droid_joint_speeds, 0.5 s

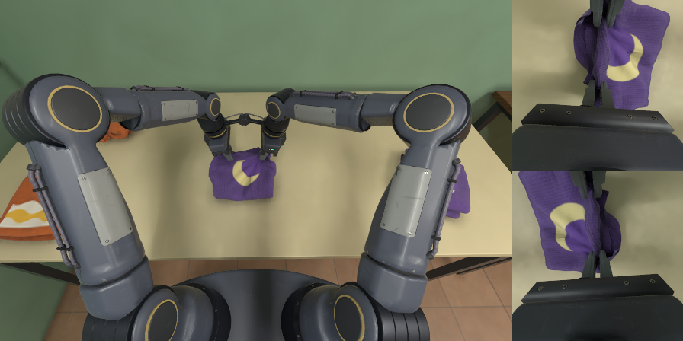R joints 1 50 31 85 -40 56 -46, 532 -23 91, 7 21 -98, 100 0 7, 7. L joints -5 42 9 88 -19 50 -66, 532 87 90, 6 -21 -98, -100 0 -6, 9. Torso joints 477. Base. Head 0 54. Camera 46 0 680, 58 0 -81, 0 -100 0

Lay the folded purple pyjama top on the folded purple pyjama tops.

[0.00, -0.02, 0.00, 0.03, -0.01, -0.02, 0.01, 0.95, 0.00, -0.02, 0.00, 0.02, 0.00, -0.02, 0.01, 0.96, 0.000, 0.000, 0.000, 0.000, 0.00, 0.00]
